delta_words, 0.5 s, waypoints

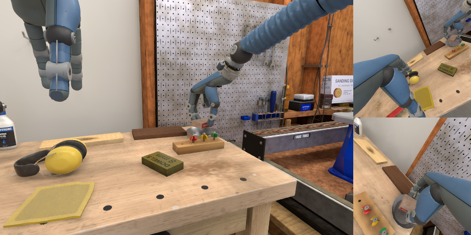R 115 212 898, -3 100 1, -66 -3 75, 55, tips 26 33 198, 42 114 200, 11 114 199, -19 68 90. L -213 28 410, 0 100 0, 35 0 -94, 154, tips 27 17 196, 37 -167 198, 7 -168 200, -22 -169 194. Camera 299, 0 22 97, 100 0 0

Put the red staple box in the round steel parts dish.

R down 11 away 3 tipaway 2 cw 1 close 15t500509499i499497499m500495499r500499501 L right 1 up 1 near 1 tipaway 0
